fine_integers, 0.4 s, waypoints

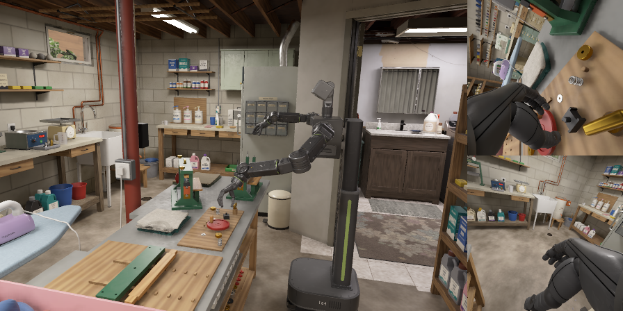R 575 -504 312, 36 30 -88, 74 -67 7, 64, tips 13 1 104, 18 77 106, 3 78 106, -10 78 102, -23 77 91. L 527 539 80, -15 40 -90, -94 -34 0, 37, tips 13 -14 104, 18 -65 106, 4 -64 105, -11 -65 102, -23 -67 92. Base. Camera 112 2060 667, 24 -95 -20, -97 -25 2
57494,-50364,31152,-26643,-12090,-6995,6416,1253,72,10432,1814,7685,10590,337,7812,10564,-1029,7798,10196,-2265,7655,9108,52665,53916,8038,-23285,16309,5210,3731,1292,-1439,10449,1808,-6454,10557,354,-6404,10495,-1059,-6454,10227,-2340,-6662,9184,0,0,0

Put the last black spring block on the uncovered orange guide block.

57466,-50389,31148,-26641,-12092,-6998,6398,1245,84,10434,1810,7703,10588,335,7794,10564,-1025,7803,10192,-2329,7962,8973,52899,53857,2723,-23320,16261,5190,3743,1264,-1407,10450,1820,-6489,10487,352,-6399,10498,-1056,-6469,10230,-2349,-6663,9183,1,-12,-6
